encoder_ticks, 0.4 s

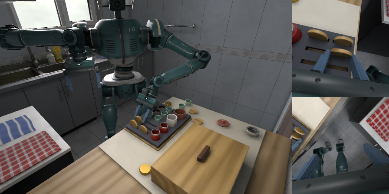R joints 104 55 -95 124 -80 91 -111, 367 -200 245, 0 0 -100, -1 -100 0, 110. L joints 62 43 -96 118 -143 43 36, 409 32 52, 37 -52 -77, -82 -57 -1, 48. Torso joints 423. Base. Camera 1050 -77 534, -86 19 -48, 23 97 -3
3235,2673,967,3455,1143,3086,784,110,2755,2534,953,3389,417,2543,2456,48,423,0,0,2048

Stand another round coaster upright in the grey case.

3235,2674,967,3455,1143,3086,783,110,2745,2531,952,3379,409,2536,2455,42,423,0,0,2048
